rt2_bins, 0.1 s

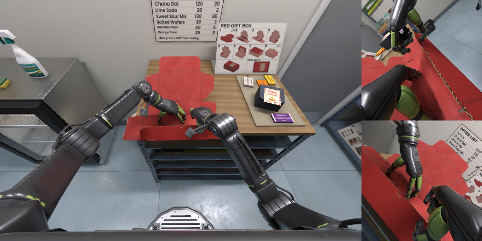R 492 -68 909, 21 8 -97, 92 33 23, 25, tips 16 20 105, 16 76 107, 6 44 75, -10 40 66, -22 39 60. L 544 44 865, 1 -3 -100, 0 100 -3, 96, tips 16 12 123, 21 -104 125, 4 -107 125, -13 -107 121, -28 -104 102. Base. Head 0 52. Camera 95 1 1437, 62 0 -78, -1 -100 0

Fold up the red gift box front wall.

0 118 128 129 130 122 126 186 128 127 128 128 128 128 128 128 128 128 128 128 128 128 128 128 128 128 128 128 128 0 128 128 128 128 128 128 128 128 128 128 128 128 128 128 128 128 128 128 128 128
